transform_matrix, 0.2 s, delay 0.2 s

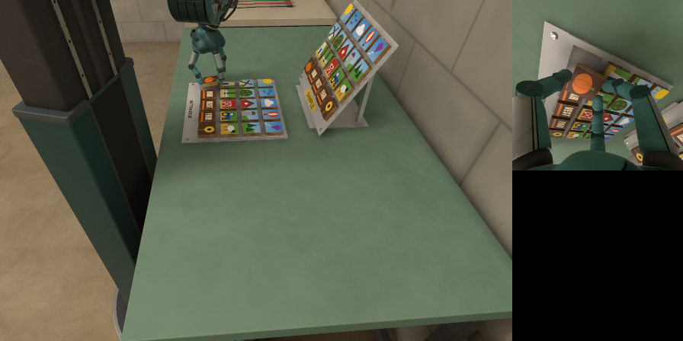R 23 406 869, 17 -1 -99, 96 23 16, 42, tips 0 -52 154, 15 9 151, -16 9 152. Base. Camera 338 -499 1378, -14 71 -69, 98 21 1
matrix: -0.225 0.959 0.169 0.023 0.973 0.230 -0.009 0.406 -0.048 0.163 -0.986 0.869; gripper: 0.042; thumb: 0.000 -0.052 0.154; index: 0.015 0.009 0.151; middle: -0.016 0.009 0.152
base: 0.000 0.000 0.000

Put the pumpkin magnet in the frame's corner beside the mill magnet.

matrix: -0.282 0.944 0.171 0.011 0.958 0.287 -0.003 0.418 -0.052 0.163 -0.985 0.863; gripper: 0.027; thumb: 0.000 -0.047 0.153; index: 0.014 0.008 0.152; middle: -0.015 0.008 0.152
